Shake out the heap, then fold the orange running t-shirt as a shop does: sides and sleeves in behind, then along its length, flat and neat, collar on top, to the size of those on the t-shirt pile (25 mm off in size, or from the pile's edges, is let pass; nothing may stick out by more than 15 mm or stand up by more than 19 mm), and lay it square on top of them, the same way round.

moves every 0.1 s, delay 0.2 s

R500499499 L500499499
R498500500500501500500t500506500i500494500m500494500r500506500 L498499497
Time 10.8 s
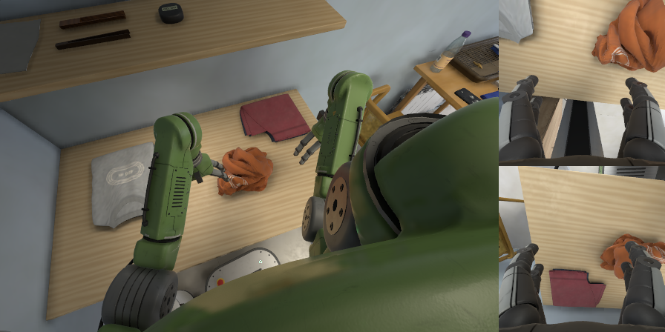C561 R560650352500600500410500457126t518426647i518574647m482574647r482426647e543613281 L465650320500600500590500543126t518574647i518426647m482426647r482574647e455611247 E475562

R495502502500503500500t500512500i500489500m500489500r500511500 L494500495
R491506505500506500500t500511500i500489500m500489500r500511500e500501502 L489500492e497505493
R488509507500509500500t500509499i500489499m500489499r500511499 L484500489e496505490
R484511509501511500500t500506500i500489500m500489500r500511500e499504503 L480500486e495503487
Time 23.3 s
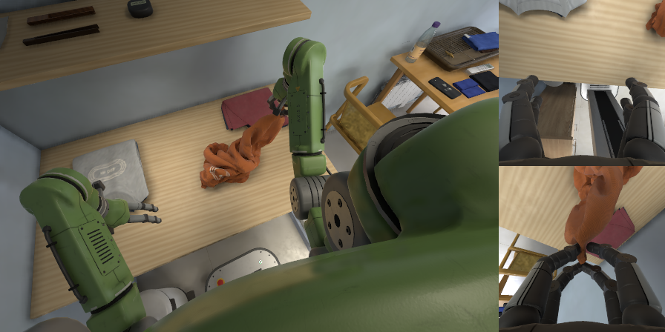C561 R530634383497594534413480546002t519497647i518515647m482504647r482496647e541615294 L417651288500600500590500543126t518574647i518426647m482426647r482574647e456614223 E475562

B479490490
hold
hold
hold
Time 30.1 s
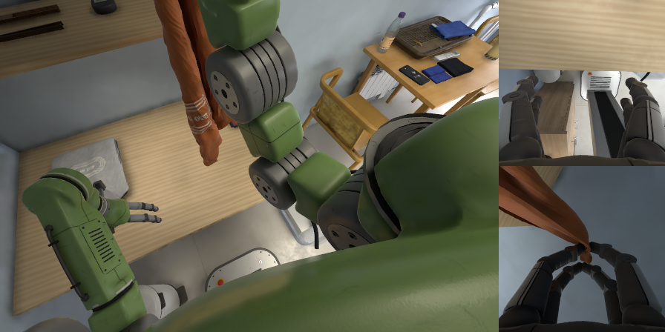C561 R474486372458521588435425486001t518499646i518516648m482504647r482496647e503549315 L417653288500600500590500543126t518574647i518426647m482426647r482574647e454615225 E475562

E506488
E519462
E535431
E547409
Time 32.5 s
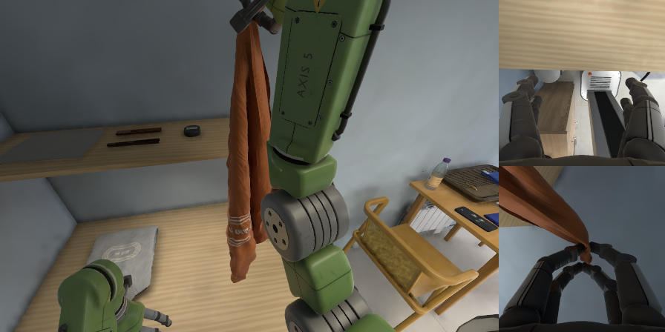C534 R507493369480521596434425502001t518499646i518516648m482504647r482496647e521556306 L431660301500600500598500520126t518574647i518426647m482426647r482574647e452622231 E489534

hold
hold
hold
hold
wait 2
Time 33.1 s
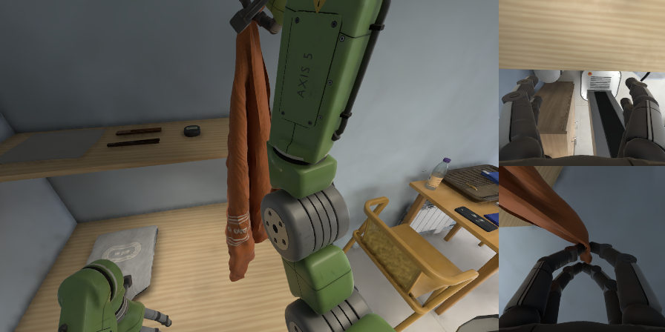C534 R507493369480521596434425502001t518499646i518516648m482504647r482496647e521556306 L431660301500600500598500520126t518574647i518426647m482426647r482574647e452622231 E489534

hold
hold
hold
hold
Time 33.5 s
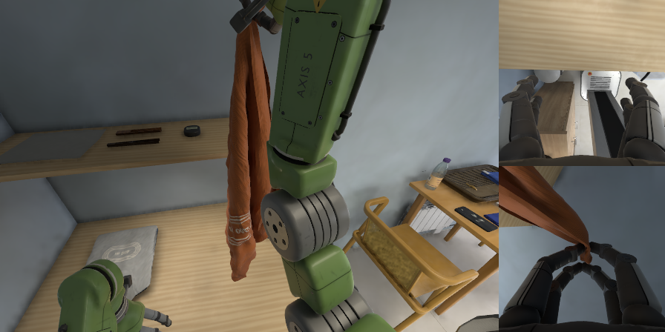C534 R507493369480521596434425502001t518499646i518516648m482504647r482496647e521556306 L431660301500600500598500520126t518574647i518426647m482426647r482574647e452622231 E489534

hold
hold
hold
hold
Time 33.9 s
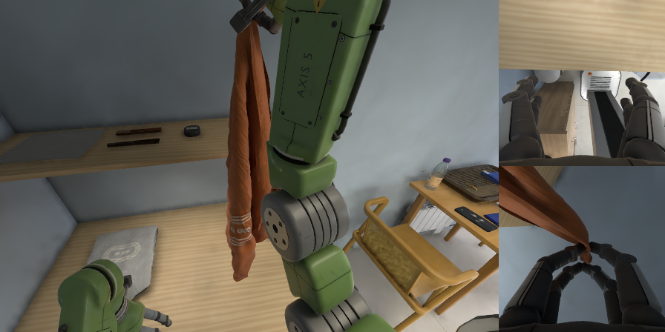C534 R507493369480521596434425502001t518499646i518516648m482504647r482496647e521556306 L431660301500600500598500520126t518574647i518426647m482426647r482574647e452622231 E489534

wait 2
R510499500500500499500 L500499504500499500500t500498500i500502500m500502500r500498500
R521499502499501499500 L500499510501497500500t500493500i500507500m500507500r500493500
R534500504499502498500 L500500517501496500500t500488500i500512500m500512500r500488500
R544501506499502497500 L499500523501495500500t500489500i500511500m500511500r500489500
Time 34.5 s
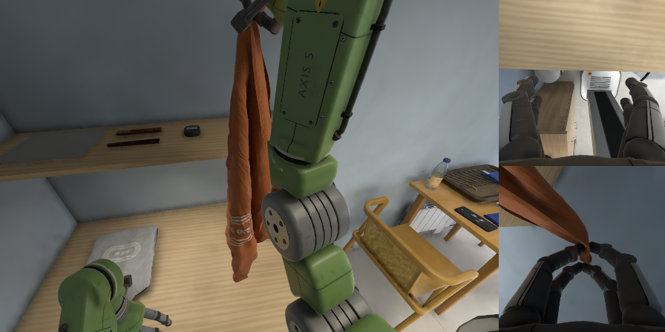C534 R510493369480521596433426502001t518499646i518516648m482504647r482496647e524556307 L431660303500600500598500522126t518573647i518427647m482427647r482573647e452622233 E489534

R553502507499503496500 L498499528501493500500t500491500i500511500m500511500r500489500
R556504508499503496500 L497499530502492500500t500494500i500511500m500511500r500489500
R554506507498503496500e544502505 L496499530502492501500t500495500i500511500m500511500r500489500
R551507506498504496500 L495499529503492501500t500495500i500511500m500511500r500489500e494500526
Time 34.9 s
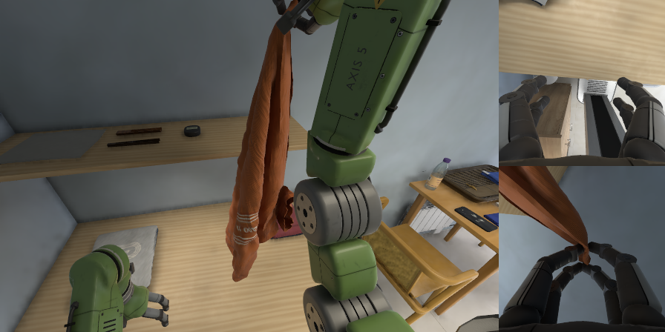C534 R528494372485523596430429506001t518499646i518516647m482504647r482496647e541556312 L430660313500600501595499530102t518559647i518441647m482441647r482559647e449623243 E489534

R546507504499504495500 L494499526503492500500t500494500i500511500m500511500r500489500e495497523
R541508504499504495500 L494499524503492500500t500492500i500511500m500511500r500489500e495496522
R536510504498504496500 L494499522502492500500t500491500i500512500m500512500r500488500e495498520
R532511504498504496500 L494499521502492500500t500491500i500511500m500511500r500489500
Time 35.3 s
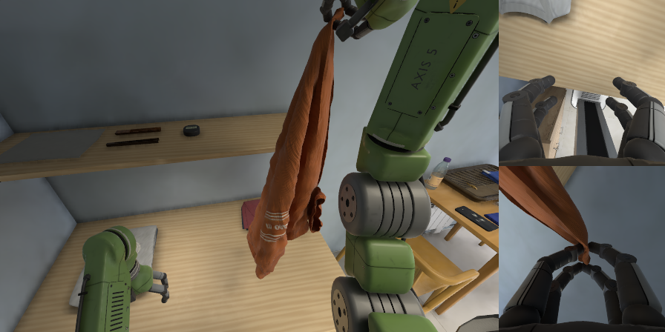C534 R549497376491526596426434511001t518499646i518516647m482504647r482496647e556557312 L427660325500600504591499541081t518552647i518455647m482455647r482545647e446622253 E489534

R526512503499503495500 L494500518502492500500t500491500i500505500m500505500r500495500
R521512502499503495500 L494500516503492500500t500492500i500504500m500504500r500496500
R514513501498504496500 L495499512503492500500i500501500m500501500r500499500
R509512499498504496500 L496499509502492500500t500492499i500516497m500516497r500484497
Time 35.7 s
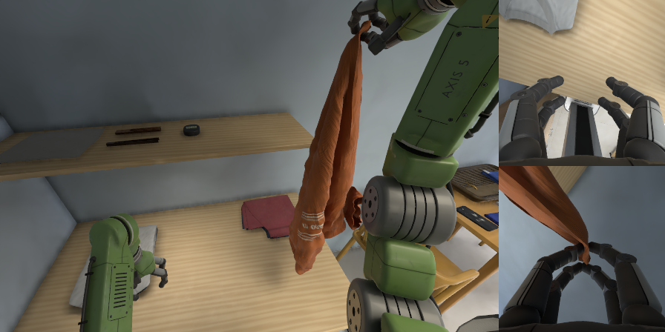C534 R562502378497529596422440516001t518499646i518516647m482504647r482496647e563560312 L425659334499600506586498552060t518541647i518465647m482465647r482535647e444622260 E489534

R502514498497502497500 L495499506502492500500t500498500i500501500m500501500r500499500
R497516498497500499500 L495500504501492500500t500495499i500505499m500505499r500495499
R493519498496500501500 L492499502500493501500t500499500i500493501m500493501r500507501
R490522498495499502500 L490499501500493501500
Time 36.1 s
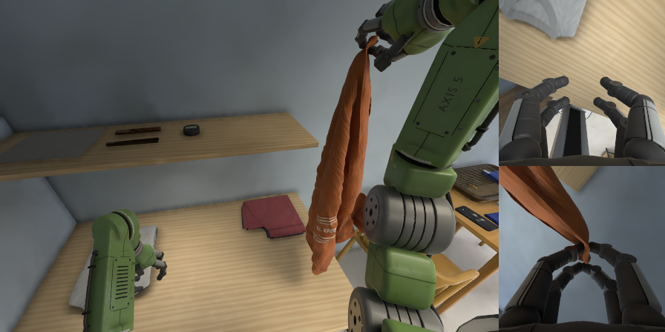C534 R566508378502532595420444521001t518498646i518516647m482504647r482496647e562565311 L423659339499600508579496561046t518534647i518472646m482472646r482528646e443623263 E489534

R485525497495499503500 L486499500501493500500
R482528496495499503500 L484500499501493500500
R478531495495498502500 L481500497500494500500
R476532495495498502500 L480499496500493500500
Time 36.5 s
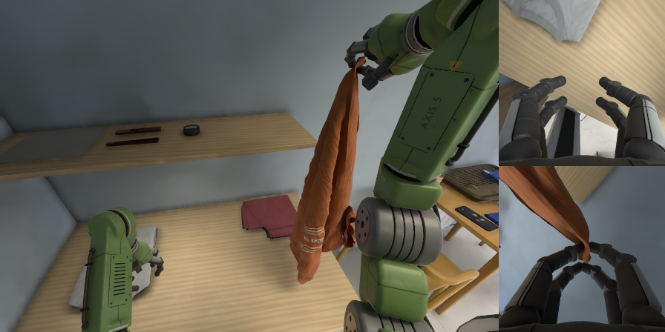C534 R561519378500538592421443524001t518498646i518516647m482504647r482496647e558572309 L419659339497600508572496569050t518533646i518467647m482467647r482533647e441623265 E489534

R474534495495499502500 L479499496500493500500
R473536496495499502500 L478499495500493501500
R472537495495498502500 L477500495500493501500
R472538495495498502500 L477500494500493500500
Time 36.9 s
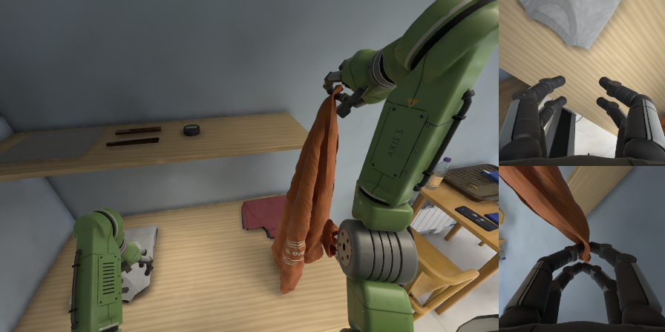C534 R551533377497544590422442526001t518498646i518516647m482504647r482496647e551583306 L410659339496600508565497576050t518533646i518467647m482467647r482533647e438622266 E489534

R472538495495499502500 L477499494500493500500
R472538495495499503500 L477499494500493501500
R473536494495498503500 L479499494500493501500
R474536494495498502500 L481499494500494500500
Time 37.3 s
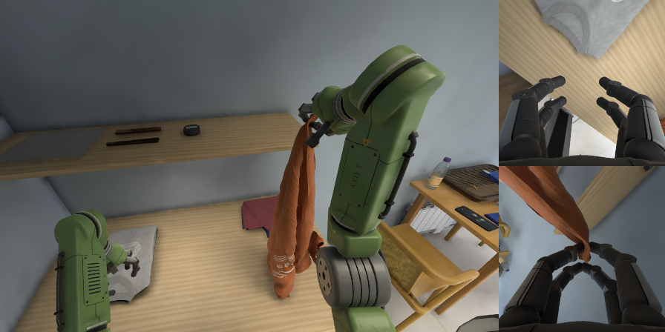C534 R539550375494550587424442528001t518498646i518516647m482504647r482496647e543595301 L400659337496600507556497583050t518533646i518467647m482467647r482533647e435622266 E489534

R476534494495499502500 L483499494500494500500
R477533494494499502500 L485499494500494501500
R478532494494499501500 L485499494500494501500
R478532494493499501500 L486499494500495500500
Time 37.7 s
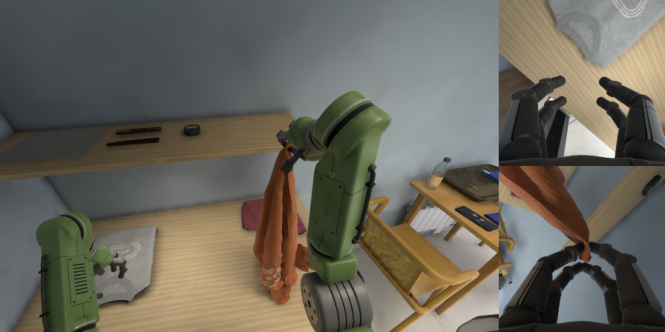C534 R528565373491555583425441531001t518498646i518516647m482504647r482496647e538605296 L392659334495600506548497588050t518533646i518467647m482467647r482533647e432622267 E489534

R478531494493499501500 L487499494500495500500
R478531494494499500500 L487499494501495500500
R479531494494499500500 L487499494501496500500
R479531494493499501500 L487499494500496500500
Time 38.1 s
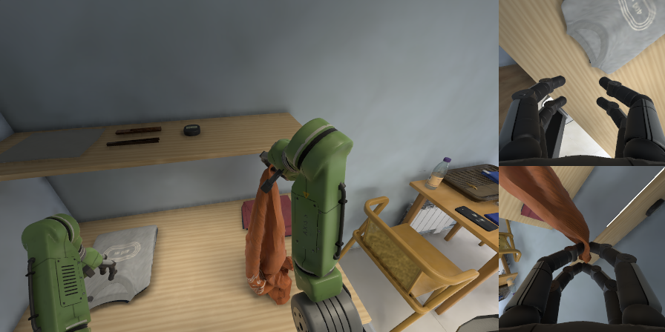C534 R518579371489563577425444535001t518498646i518516647m482504647r482496647e534611292 L386659332494600506541497591050t518533646i518467647m482467647r482533647e430621267 E489534

R478531493493500501500 L488499494500496500500
R478530493494500500500 L488499494500495500500
R478531494494499500500e495511491 L488499494500495500500
R478531494493499501500 L488499494500495500500
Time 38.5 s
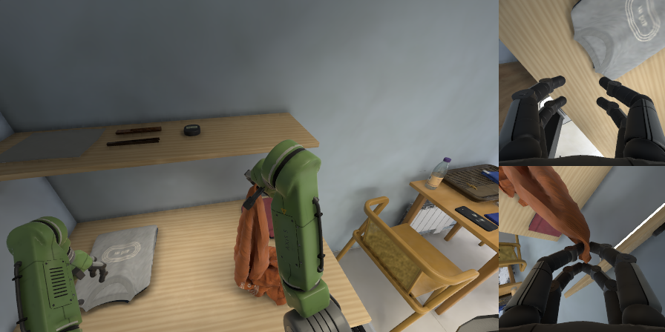C534 R508593368489569571425447540001t518498646i518516647m482504647r482496647e531617288 L381659330494600506536496593050t518533646i518467647m482467647r482533647e427621267 E489534

R478531493493499501500 L489499494500496500500
R478531493494499501500 L490499494500496501500
R478531493494499501500 L490499494501495501500
R479530493494499501500 L490499494501495500500
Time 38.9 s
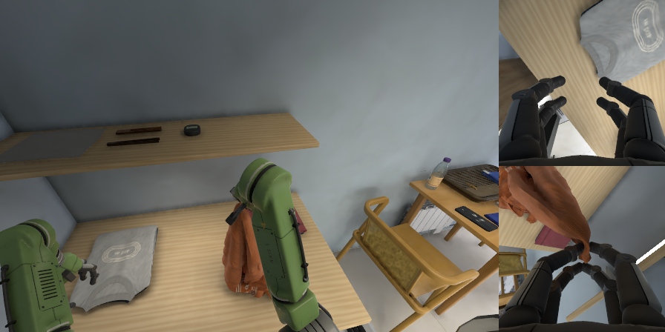C534 R498607366487576564425451543002t518498646i518516647m482504647r482496647e530622285 L375659328494600505529496596050t518533646i518467647m482467647r482533647e425621267 E489534

R478530493494499500500 L490499495500496500500
R478530493494499500500 L491499494500496500500
R478530493494500501500 L491499495500495500500
R478530493494500501500 L492499495500495500500
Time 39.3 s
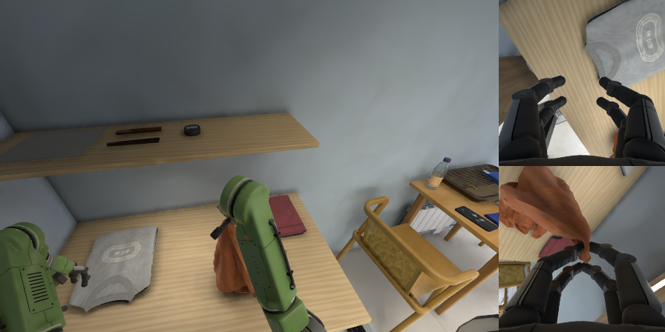C534 R489620363487581557424454547002t518498646i518516647m482504647r482496647e527626283 L371660326494600506523496597050t518533646i518467647m482467647r482533647e423621267 E489534

R478530493494499501500 L493498495500496500500
R478530493494499501500 L493498495500496500500
R478529492495499501500 L494499495500495500500
R478530492495500500500 L494499495500495500500
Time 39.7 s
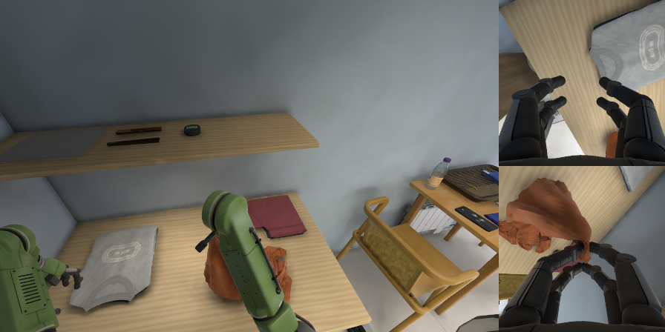C534 R479634360486586550424458550002t518498646i518515647m482504647r482496647e525630283 L367659324494600505516496599050t518533646i518467647m482467647r482533647e421620267 E489534

R478530492496500500500 L494499495501495500500
R478529492496499500500 L494499496501495500500
R477529492496499500500 L495499496500496500500
R477529492497500501500 L495498496500496500500
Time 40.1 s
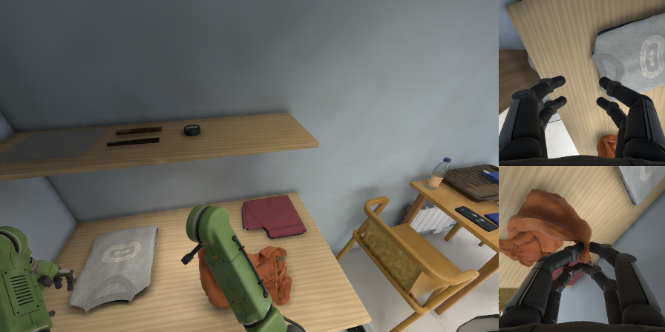C534 R469647357486589544424462553002t518498646i518515647m482504647r482496647e522633282 L364660322494600505509495600050t518533646i518467647m482467647r482533647e419620266 E489534

R477530492497500501500 L495499495500495500500
R477530492496499500500 L495499495501495500500
R477529492496499500500 L495499495501495500500
R477529492497500500500 L495499496500496500500
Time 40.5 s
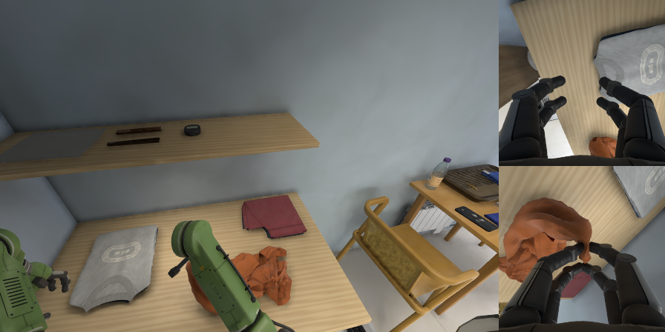C534 R458660354486591539424465555002t518498646i518515647m482504647r482496647e518635282 L361659321494600505502495600050t518533646i518467647m482467647r482533647e418620266 E489534

R477529492497500501500 L496499496500496500500
R477529492497499501500 L496499496500495500500
R477529492496499500500 L496498495500495500500
R477529492496500500500 L497498495501495500500
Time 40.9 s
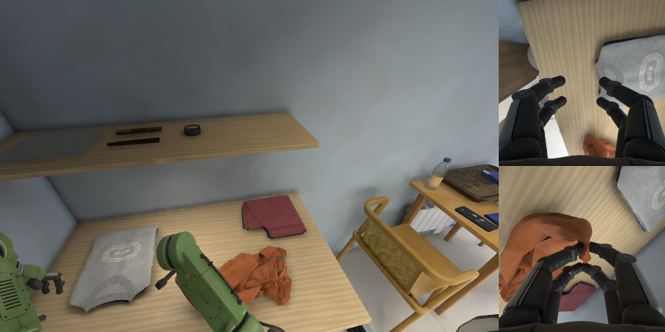C534 R448673351486593534424468556002t518498646i518515647m482504647r482496647e514635282 L359660319494600505495495600050t518533646i518467647m482467647r482533647e417620266 E489534

R477528492497500501500 L497499496501496500500
R477528491497499501500 L497499496500496500500
R476528491496499501500 L498498496500495500500
R477528492496500501500 L499499496500495500500
